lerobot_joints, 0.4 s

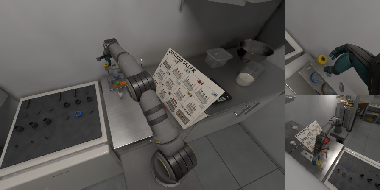R joints -13 51 -7 48 5 37 0, 712 120 199, 12 2 -99, 98 13 12, 35, tips 13 15 105, 21 63 105, 6 62 105. Torso joints 595. Base. Head -19 52. Camera 12 134 691, 59 -21 -78, -33 -94 0
{"j1.pos": -12.7, "j2.pos": 50.5, "j3.pos": -6.7, "j4.pos": 48.5, "j5.pos": 5.3, "j6.pos": 37.2, "j7.pos": 0.1, "grip.pos": 43, "thumb_x.pos": 12.8, "thumb_y.pos": 15.4, "thumb_z.pos": 104.6, "index_x.pos": 20.7, "index_y.pos": 63.2, "index_z.pos": 105.5, "middle_x.pos": 6.3, "middle_y.pos": 62.0, "middle_z.pos": 105.5, "t1.pos": 595.3, "forward.pos": 0.0, "left.pos": 0.0, "turn_left.pos": 0.0, "pan.pos": -19.4, "tilt.pos": 51.5}

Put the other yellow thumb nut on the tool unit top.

{"j1.pos": -18.6, "j2.pos": 54.7, "j3.pos": -13.2, "j4.pos": 41.0, "j5.pos": 2.0, "j6.pos": 44.3, "j7.pos": 13.0, "grip.pos": 51, "thumb_x.pos": 13.0, "thumb_y.pos": 12.3, "thumb_z.pos": 104.5, "index_x.pos": 20.6, "index_y.pos": 66.4, "index_z.pos": 105.2, "middle_x.pos": 4.9, "middle_y.pos": 66.2, "middle_z.pos": 105.0, "t1.pos": 595.4, "forward.pos": 0.1, "left.pos": -0.1, "turn_left.pos": 0.0, "pan.pos": -19.4, "tilt.pos": 51.5}
